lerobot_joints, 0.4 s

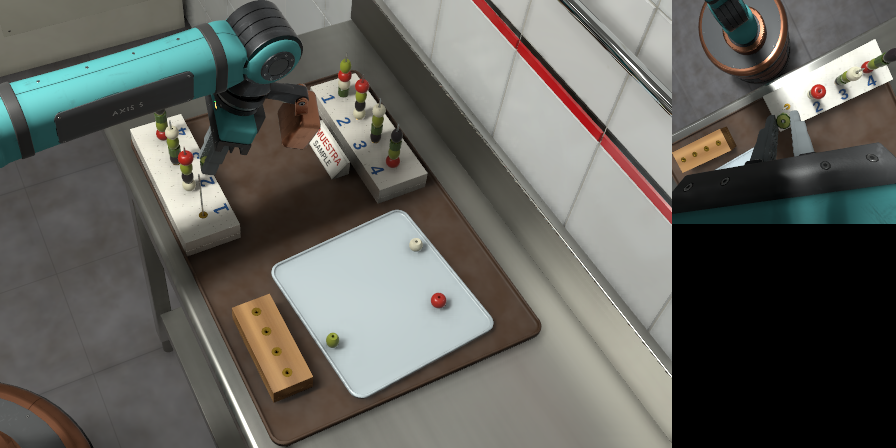R joints 12 1 90 6 109 19, 588 -89 166, -31 18 -93, 50 87 0, 18. Camera 109 -810 1132, 44 42 -79, 74 -67 5
{"j1.pos": 12.1, "j2.pos": 1.3, "j3.pos": 89.9, "j4.pos": 6.5, "j5.pos": 108.8, "j6.pos": 18.8, "grip.pos": 16}

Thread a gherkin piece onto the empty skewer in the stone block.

{"j1.pos": 11.8, "j2.pos": 0.2, "j3.pos": 91.6, "j4.pos": 6.5, "j5.pos": 108.2, "j6.pos": 19.1, "grip.pos": 15}
